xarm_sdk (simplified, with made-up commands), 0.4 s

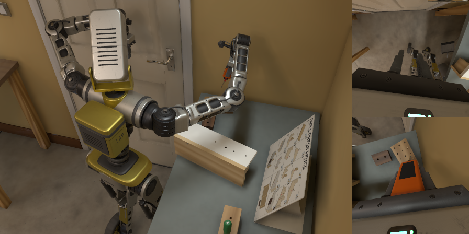R 583 -223 265, 7 29 -95, 96 23 14, 42. L 390 249 318, 0 0 -100, 0 -100 0, 31. Base. Camera -708 -826 1445, 56 41 -73, 54 -84 -5
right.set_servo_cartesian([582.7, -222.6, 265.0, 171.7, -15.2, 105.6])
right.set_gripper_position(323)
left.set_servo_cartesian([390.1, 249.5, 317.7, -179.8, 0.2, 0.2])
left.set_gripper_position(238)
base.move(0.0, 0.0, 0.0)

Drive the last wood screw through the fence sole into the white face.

right.set_servo_cartesian([603.4, -230.3, 227.8, 179.0, -2.0, 105.0])
right.set_gripper_position(245)
left.set_servo_cartesian([390.0, 249.7, 317.7, -179.9, 0.2, 0.2])
